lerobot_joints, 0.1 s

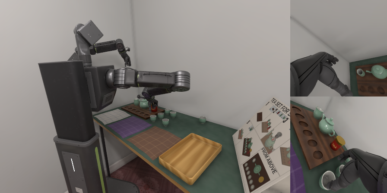R joints 69 83 -99 141 26 -64 82, 385 -278 91, 0 0 -100, 99 -10 0, 66, tips 13 0 104, 20 79 105, 5 79 105, -9 34 55, -18 33 50. L joints 126 12 -99 76 91 -81 65, 568 -18 440, 0 0 -100, -100 0 0, 81, tips 13 10 103, 18 -89 104, 3 -90 105, -11 -90 102, -24 -88 86. Torso joints 690. Base. Camera -581 -550 483, 91 31 -27, 30 -95 -6
{"right_j1.pos": 69.4, "right_j2.pos": 82.6, "right_j3.pos": -99.3, "right_j4.pos": 140.8, "right_j5.pos": 26.0, "right_j6.pos": -64.2, "right_j7.pos": 82.3, "right_grip.pos": 82, "right_thumb_x.pos": 12.9, "right_thumb_y.pos": 0.1, "right_thumb_z.pos": 104.2, "right_index_x.pos": 19.6, "right_index_y.pos": 78.9, "right_index_z.pos": 105.1, "right_middle_x.pos": 5.3, "right_middle_y.pos": 78.8, "right_middle_z.pos": 105.1, "right_ring_x.pos": -8.5, "right_ring_y.pos": 34.1, "right_ring_z.pos": 55.3, "right_little_x.pos": -18.3, "right_little_y.pos": 32.6, "right_little_z.pos": 50.1, "left_j1.pos": 125.7, "left_j2.pos": 11.7, "left_j3.pos": -98.9, "left_j4.pos": 76.4, "left_j5.pos": 90.9, "left_j6.pos": -80.8, "left_j7.pos": 64.7, "left_grip.pos": 100, "left_thumb_x.pos": 12.7, "left_thumb_y.pos": 10.3, "left_thumb_z.pos": 103.3, "left_index_x.pos": 17.7, "left_index_y.pos": -89.1, "left_index_z.pos": 104.2, "left_middle_x.pos": 3.4, "left_middle_y.pos": -89.5, "left_middle_z.pos": 105.2, "left_ring_x.pos": -10.5, "left_ring_y.pos": -90.1, "left_ring_z.pos": 102.1, "left_little_x.pos": -23.7, "left_little_y.pos": -87.9, "left_little_z.pos": 85.7, "t1.pos": 689.9, "forward.pos": 0.0, "left.pos": 0.0, "turn_left.pos": 0.0}

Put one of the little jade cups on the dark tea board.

{"right_j1.pos": 66.3, "right_j2.pos": 84.9, "right_j3.pos": -101.3, "right_j4.pos": 140.6, "right_j5.pos": 21.1, "right_j6.pos": -61.1, "right_j7.pos": 83.8, "right_grip.pos": 82, "right_thumb_x.pos": 13.1, "right_thumb_y.pos": 0.0, "right_thumb_z.pos": 104.2, "right_index_x.pos": 19.6, "right_index_y.pos": 78.7, "right_index_z.pos": 105.1, "right_middle_x.pos": 5.3, "right_middle_y.pos": 78.7, "right_middle_z.pos": 105.1, "right_ring_x.pos": -8.5, "right_ring_y.pos": 34.2, "right_ring_z.pos": 54.6, "right_little_x.pos": -18.1, "right_little_y.pos": 32.6, "right_little_z.pos": 50.2, "left_j1.pos": 125.6, "left_j2.pos": 11.6, "left_j3.pos": -99.0, "left_j4.pos": 76.3, "left_j5.pos": 90.9, "left_j6.pos": -80.7, "left_j7.pos": 64.7, "left_grip.pos": 100, "left_thumb_x.pos": 12.7, "left_thumb_y.pos": 10.3, "left_thumb_z.pos": 103.3, "left_index_x.pos": 17.7, "left_index_y.pos": -89.1, "left_index_z.pos": 104.2, "left_middle_x.pos": 3.4, "left_middle_y.pos": -89.5, "left_middle_z.pos": 105.2, "left_ring_x.pos": -10.5, "left_ring_y.pos": -90.1, "left_ring_z.pos": 102.1, "left_little_x.pos": -23.7, "left_little_y.pos": -87.9, "left_little_z.pos": 85.7, "t1.pos": 689.9, "forward.pos": 0.2, "left.pos": 0.0, "turn_left.pos": 0.0}
